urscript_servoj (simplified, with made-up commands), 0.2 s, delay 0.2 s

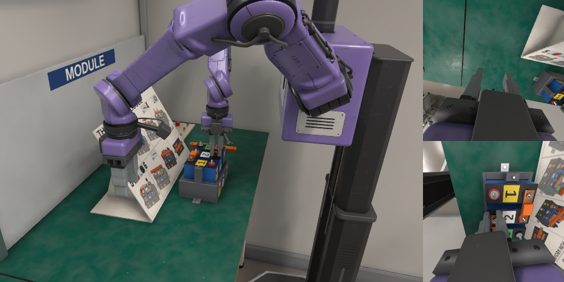R joints 127 1 48 123 -58 -46 15, 311 -3 937, 0 0 -100, 100 9 0, 13. L joints 149 43 11 110 -39 -63 43, 466 337 1013, 0 0 -100, -3 -100 0, 46. Torso joints 821. Base. Camera 195 943 1435, 12 -89 -44, -99 -15 3
right: servoj([2.2154, 0.0170, 0.8447, 2.1401, -1.0044, -0.8108, 0.2599])
right: rq_move(219)
left: servoj([2.6003, 0.7574, 0.1891, 1.9242, -0.6857, -1.1083, 0.7434])
left: rq_move(131)
set_torso([0.821])
set_base([0.000, 0.000, 0.0000])

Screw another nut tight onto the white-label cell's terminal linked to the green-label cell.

right: servoj([2.0996, 0.1178, 0.9206, 2.1640, -1.1123, -0.9747, -0.3743])
left: servoj([2.5998, 0.7580, 0.1888, 1.9234, -0.6858, -1.1086, 0.7426])
set_base([0.000, 0.000, 0.0003])
